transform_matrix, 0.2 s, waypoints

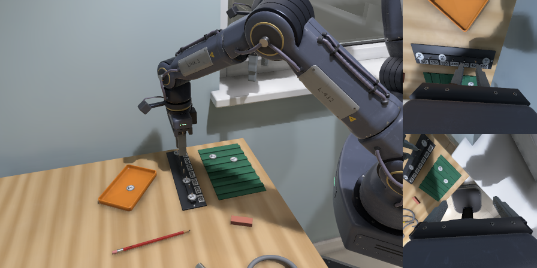R 437 -84 243, 0 0 -100, 0 -100 0, 110. L 582 124 68, -1 0 -100, 64 -77 0, 28. Camera 206 771 604, 36 -75 -55, -91 -42 -2
right matrix: 1.000 0.000 -0.001 0.437 0.000 -1.000 -0.001 -0.084 -0.001 0.001 -1.000 0.243; gripper: 0.110
left matrix: 0.771 0.636 -0.007 0.582 0.636 -0.771 0.000 0.124 -0.005 -0.004 -1.000 0.068; gripper: 0.028

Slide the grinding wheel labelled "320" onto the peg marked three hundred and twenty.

right matrix: 1.000 0.000 -0.001 0.437 0.000 -1.000 0.000 -0.084 -0.001 0.000 -1.000 0.243
left matrix: 0.772 0.636 0.002 0.611 0.636 -0.772 -0.001 0.088 0.001 0.003 -1.000 0.053
